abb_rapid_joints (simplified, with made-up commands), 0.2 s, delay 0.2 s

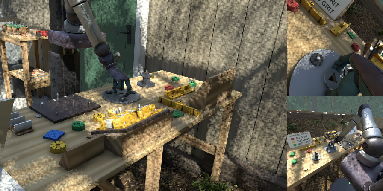R joints 37 60 29 113 1 -18 -45, 521 -20 22, 0 0 -100, 96 28 0, 55, tips 15 10 124, 24 80 125, 6 80 125, -10 40 67, -22 40 60. Torso joints 752. Base. Camera 1491 -846 501, -65 67 -36, 70 72 7
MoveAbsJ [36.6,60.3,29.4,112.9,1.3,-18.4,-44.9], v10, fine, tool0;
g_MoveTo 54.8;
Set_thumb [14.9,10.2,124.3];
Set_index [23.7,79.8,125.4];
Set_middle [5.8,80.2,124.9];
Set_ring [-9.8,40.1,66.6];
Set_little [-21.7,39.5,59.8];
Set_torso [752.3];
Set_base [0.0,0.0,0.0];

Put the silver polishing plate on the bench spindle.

MoveAbsJ [36.6,60.5,29.3,112.8,1.2,-18.4,-44.9], v10, fine, tool0;
g_MoveTo 35.4;
Set_thumb [15.4,21.8,123.9];
Set_index [23.4,75.5,125.0];
Set_middle [5.9,76.3,124.6];
Set_ring [-9.8,40.2,65.6];
Set_little [-21.5,39.5,59.9];
